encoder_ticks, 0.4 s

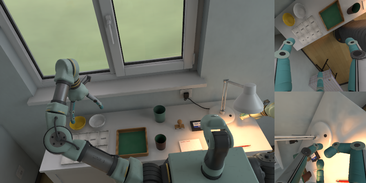R joints 63 80 -76 109 94 -39 -152, 527 -380 117, 62 36 -70, -74 -3 -67, 10, tips 0 0 146, 17 9 109, -16 9 108. L joints 163 59 -138 79 -124 151 -141, 376 494 450, 0 0 -100, 0 -100 0, 142, tips 0 82 147, 71 -41 147, -71 -41 147. Torso joints 347. Camera -300 188 1158, 73 5 -68, -4 -99 -11
2766,2960,1187,3287,3115,1600,319,10,0,0,146,17,9,109,-16,9,108,3899,2714,473,2949,632,3763,444,142,0,82,147,71,-41,147,-71,-41,147,347

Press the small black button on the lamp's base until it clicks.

done
